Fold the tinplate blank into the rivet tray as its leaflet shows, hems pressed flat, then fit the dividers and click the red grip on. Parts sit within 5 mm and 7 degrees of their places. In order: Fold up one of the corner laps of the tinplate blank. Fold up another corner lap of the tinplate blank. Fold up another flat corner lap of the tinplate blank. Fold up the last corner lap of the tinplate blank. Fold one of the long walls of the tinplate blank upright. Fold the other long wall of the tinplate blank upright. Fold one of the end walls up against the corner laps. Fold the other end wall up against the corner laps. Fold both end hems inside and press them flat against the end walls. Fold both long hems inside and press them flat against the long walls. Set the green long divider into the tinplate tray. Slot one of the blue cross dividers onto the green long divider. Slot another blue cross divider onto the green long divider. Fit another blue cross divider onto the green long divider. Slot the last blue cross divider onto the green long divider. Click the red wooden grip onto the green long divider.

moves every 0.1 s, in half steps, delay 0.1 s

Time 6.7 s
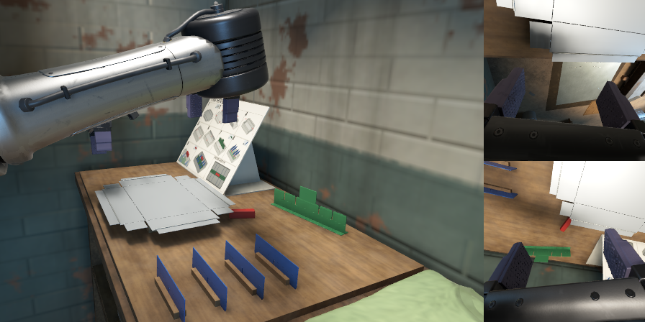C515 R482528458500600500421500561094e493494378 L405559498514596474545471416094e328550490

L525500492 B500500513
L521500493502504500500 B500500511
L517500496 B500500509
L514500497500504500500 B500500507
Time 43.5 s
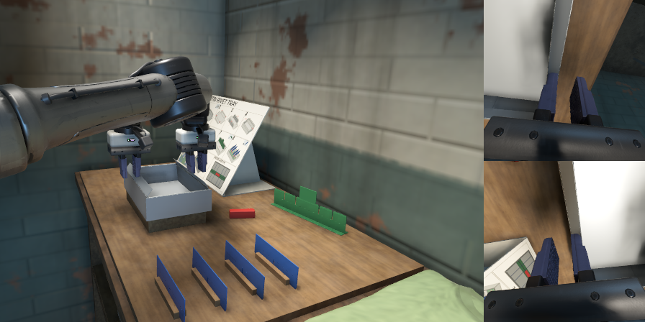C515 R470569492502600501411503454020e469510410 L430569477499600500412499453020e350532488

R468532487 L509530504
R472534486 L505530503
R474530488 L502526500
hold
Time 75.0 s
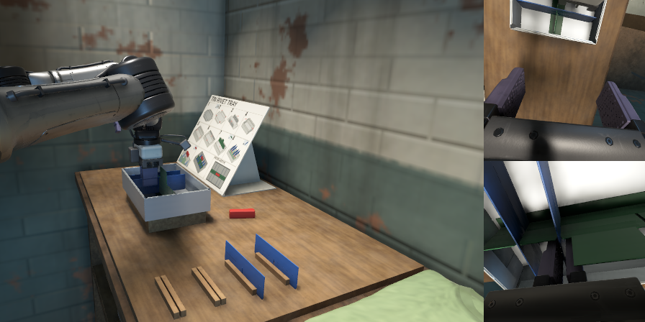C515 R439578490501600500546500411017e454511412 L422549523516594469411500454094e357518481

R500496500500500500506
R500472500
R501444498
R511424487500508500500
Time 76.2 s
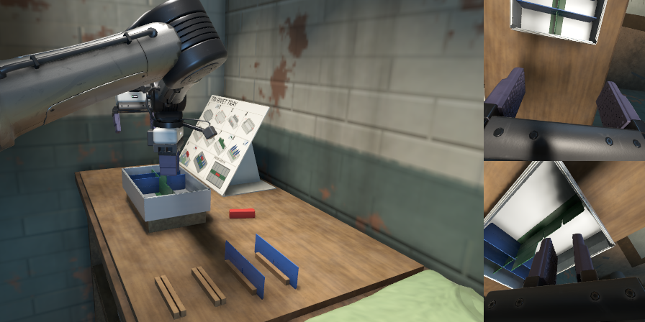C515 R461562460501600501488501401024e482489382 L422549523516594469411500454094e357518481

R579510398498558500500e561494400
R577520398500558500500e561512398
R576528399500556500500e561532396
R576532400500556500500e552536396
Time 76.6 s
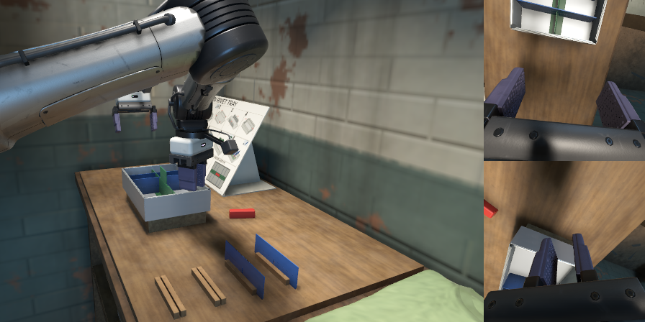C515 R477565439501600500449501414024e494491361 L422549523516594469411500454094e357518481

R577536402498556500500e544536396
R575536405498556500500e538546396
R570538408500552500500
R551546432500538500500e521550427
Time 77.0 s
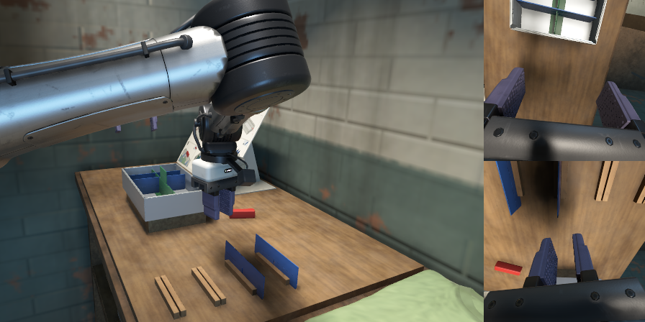C515 R493572419500600500419500441024e502499340 L422548523516594469411500454094e357518481

R531548461500522500500e513544460
R513534486500510500500
hold
R500502500
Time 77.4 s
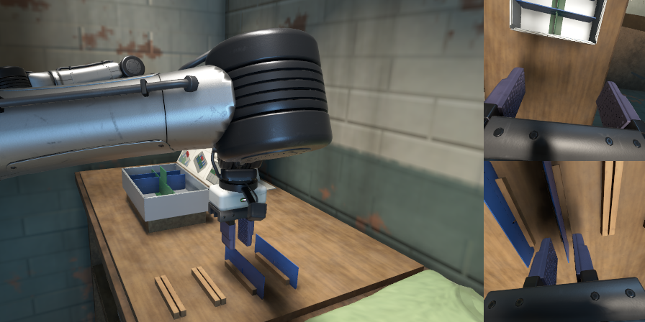C515 R498580411500600500411500453024e504505334 L422549523516594469411500454094e357518481

hold
hold
hold
hold
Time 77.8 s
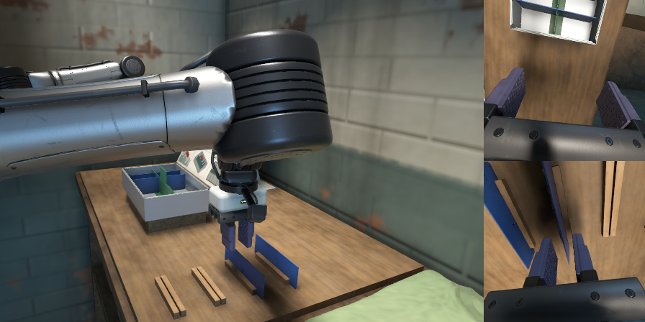C515 R498580411500600500412500453024e504505334 L422549523516594469411500454094e357518481

R499498502
hold
hold
hold
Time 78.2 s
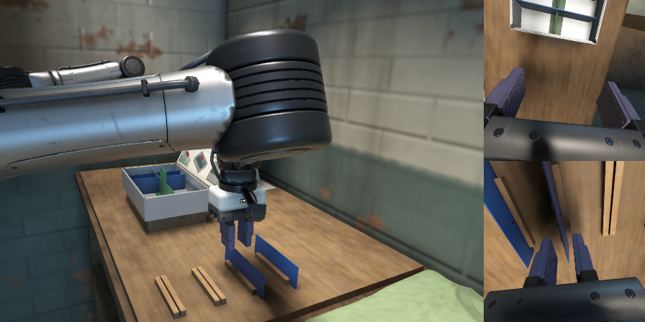C515 R498580411500600500412500453024e504505335 L422549523516594469411500454094e357518481

R502522500
R503540497498500500476
R501542498
R500528500
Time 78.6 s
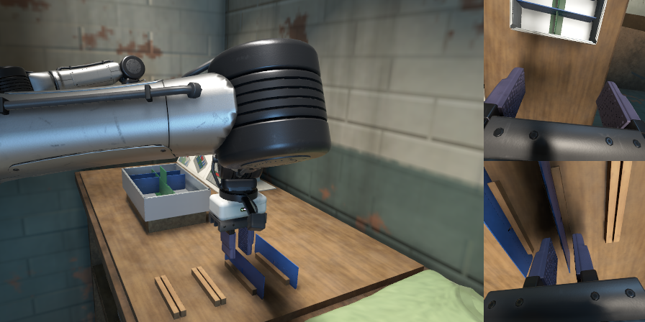C515 R499586411500600499412500453024e504508336 L422549523516594469411500454094e357518481

R500514500
hold
R500500500
hold
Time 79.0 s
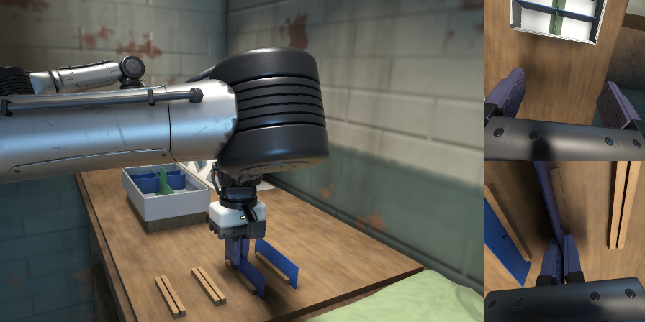C515 R499588411500600499412500453001e504509336 L422549523516594469411500454094e357518481

hold
R500484500
R500462502
R499428502500498500500
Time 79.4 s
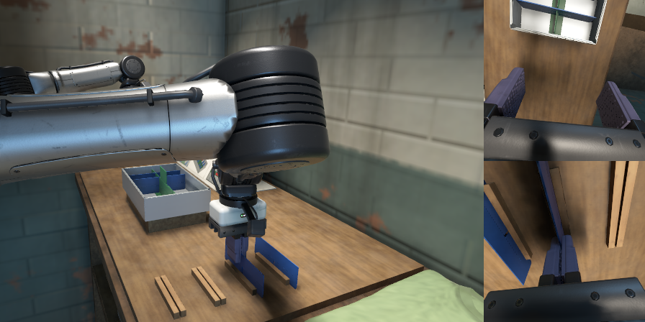C515 R499584411500600499412500453001e504507336 L422549523516594469411500454094e357518481

R495404505500494500500e494458485
R480394526500482500500e490450509
R459406550500464500500
R437438576500446500500
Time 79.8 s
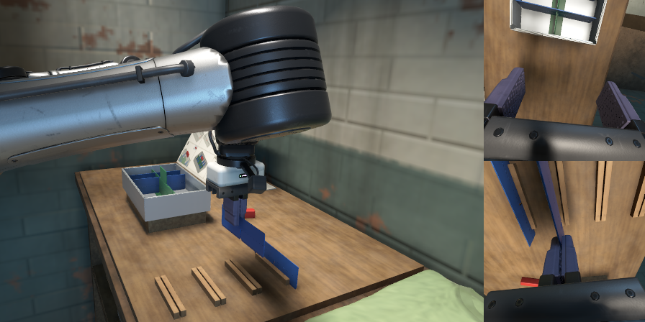C515 R495565416500600500419500442001e502499337 L422549523516594469411500454094e357518481

R424472591500434500500
R418494599500430500500
R416500600500428500500
R415500598500428500500e459496609
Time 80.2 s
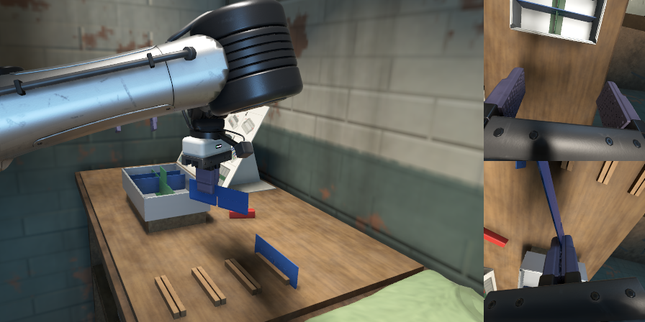C515 R478561435501600500456500410001e497497358 L422549523516594469411500454094e357518481

R417500597500428500500
R418500599500428500500
R419500597500428500500
R419500597502428500500
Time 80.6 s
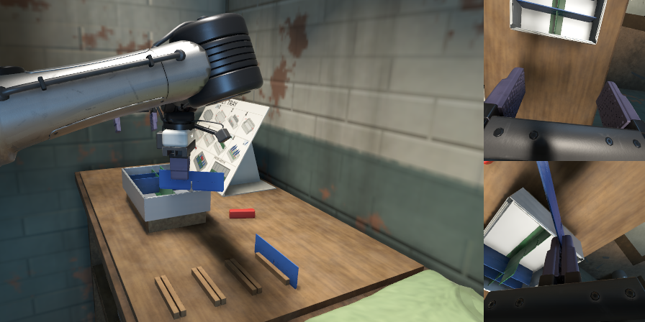C515 R464561453501600499499499400001e490497375 L422549523516594469411500454094e357518481

R420502592502430500500
R438510573502446500500
R460518547500464500500
R483516523
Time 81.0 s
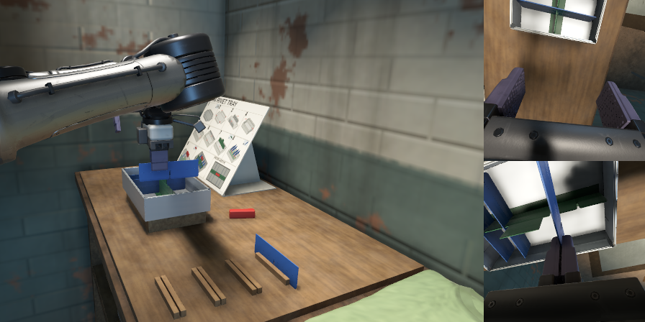C515 R449563471501600500544500410001e476503395 L422548524516594469411500454094e357518481

R496508507500494500500
hold
hold
hold
hold
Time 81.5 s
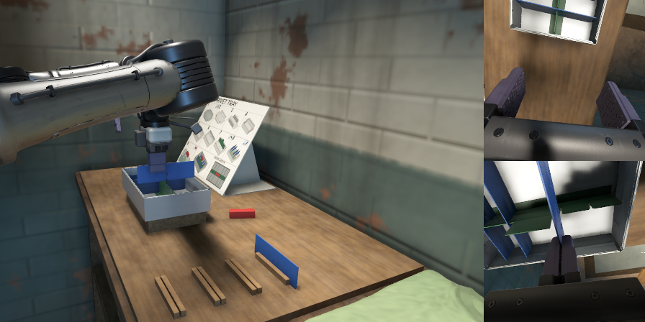C515 R448564472501600500546499411001e475504397 L422549523516594469411500454094e357518481

R501498498
hold
hold
hold
R502512500
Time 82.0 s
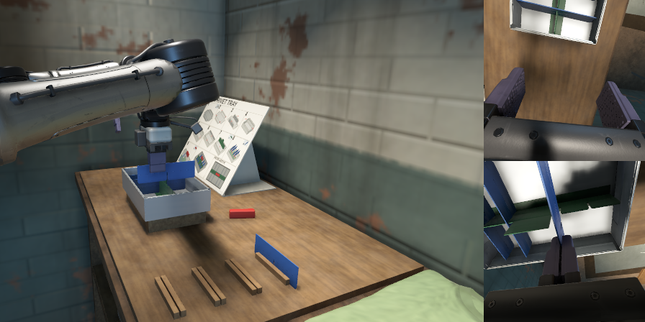C515 R448563472501600500546500411001e475503396 L422549523516594469411500454094e357518481

R502524501502502501500
R500534500
R500534500
R500540500
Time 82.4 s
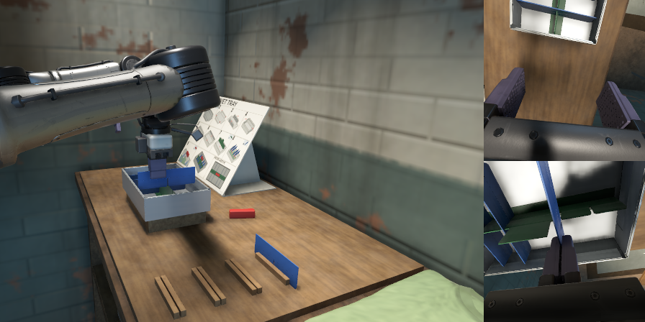C515 R448568472500600501545501411001e475506396 L422549523516594469411500454094e357518481

R500544502
R500544500
R500532500
R500518500
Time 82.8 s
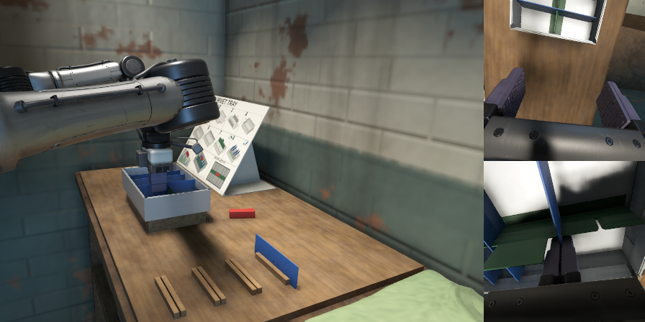C515 R448578472500600501545501411001e475511397 L422549523516594469411500454094e357518481

hold
hold
hold
hold
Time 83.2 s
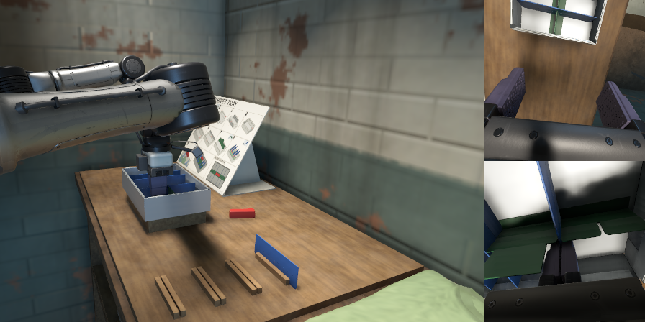C515 R448578472500600501545501411001e475512397 L422549523516594469411500454094e357518481

R500500500500500500517
hold
hold
hold
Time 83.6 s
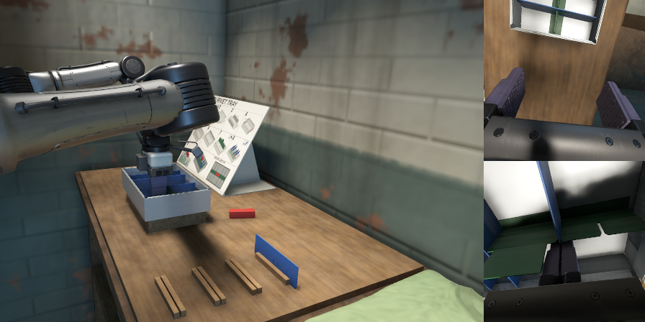C515 R448578472500600501545501411001e475512397 L422549523516594469411500454094e357518481

hold
hold
hold
hold
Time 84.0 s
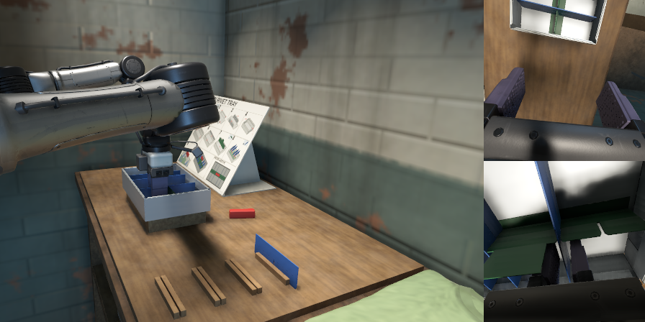C515 R448578472500600501545501411018e475512397 L422549523516594469411500454094e357518481

R500496500500500500506
R500470500
R500440500
R504414499e500446490
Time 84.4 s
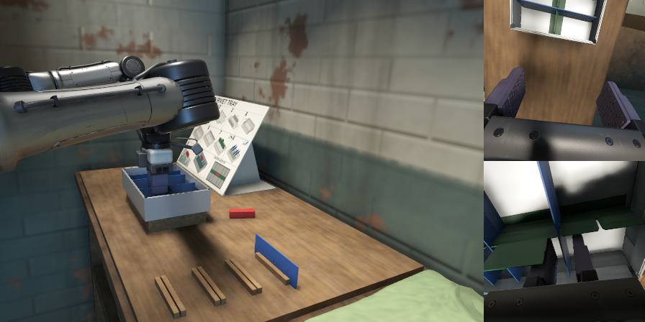C515 R448572472500600501545501411024e476509397 L422549523516594469411500454094e357518481

R512408491500506500500
R538434470498524500500
R565470449498544500500
R590496430498560500500
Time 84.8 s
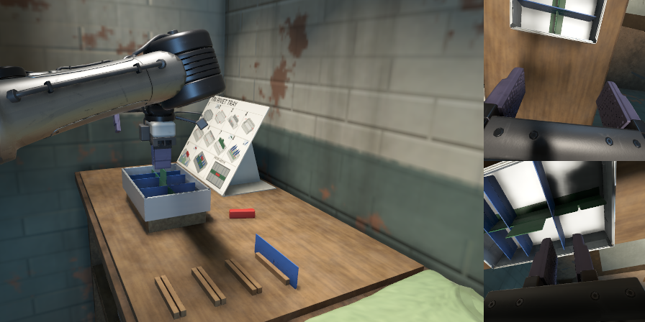C515 R455559467500600501531501405024e480500390 L422548523516594469411500454094e357518481

R600500421500568500500
R603500418500570500500
R603500418500570500500
R601500419498568500500
